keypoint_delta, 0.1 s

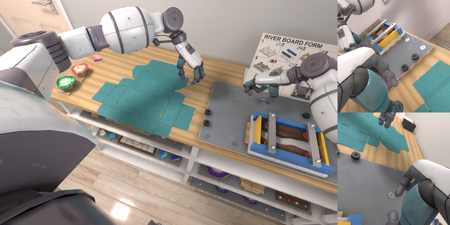R 403 582 506, -1 100 -1, -74 0 68, 20, tips 24 30 134, 25 86 135, 9 54 93. L 91 531 578, 0 100 0, -84 0 55, 34, tips 21 -31 154, 30 -85 155, 5 -85 155. Base. Camera 676, 0 81 59, 100 0 0

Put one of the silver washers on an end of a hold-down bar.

R475533533498500504507500501t500500500i500500500m500499500 L500500500497500503504500498t499501500i500499500m500500500 B500500500
